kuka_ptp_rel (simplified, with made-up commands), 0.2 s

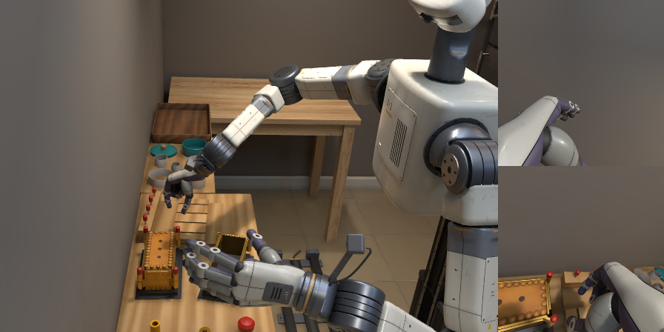R joints 64 52 -92 95 30 -60 107, 603 -294 144, 12 18 -98, 80 -61 -2, 22, tips 15 21 125, 16 72 125, 6 44 74, -10 40 66, -22 39 60. L joints -1 24 28 122 81 -43 44, 517 317 474, 52 -85 3, -84 -52 -19, 96, tips 15 12 123, 21 -106 124, 4 -106 125, -13 -107 122, -28 -104 102. Torso joints 901. Base. Camera 575 958 953, -12 -87 -47, -99 11 6

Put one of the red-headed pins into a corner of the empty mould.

R: PTP_REL {A1 -1.11, A2 1.20, A3 0.63, A4 -2.26, A5 -2.10, A6 4.40, A7 6.68}
R: GRIP(22.3)
L: PTP_REL {A1 0.09, A2 0.09, A3 0.02, A4 0.05, A5 -0.10, A6 -0.05, A7 0.23}
SET_torso({t1 -1.0})
